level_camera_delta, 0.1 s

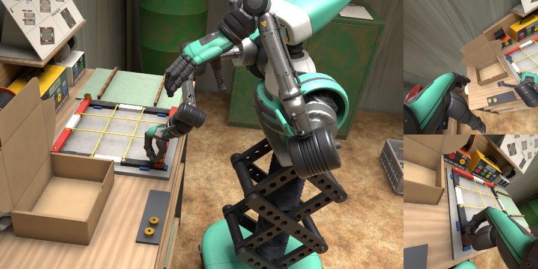R -70 780 1037, -2 100 0, -76 -2 65, 1, tips 18 40 123, 23 54 124, 6 60 125, -10 43 56, -22 42 51. L 26 433 846, 0 100 0, 98 0 18, 96, tips 15 12 123, 21 -106 124, 4 -106 125, -13 -107 122, -28 -104 102. Base. Camera 1701, 5 55 83, 100 -9 0

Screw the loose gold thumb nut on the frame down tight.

R505501501500497498506t498493501i501508501m500503500r500498503l501499503 L500500500 B500500500
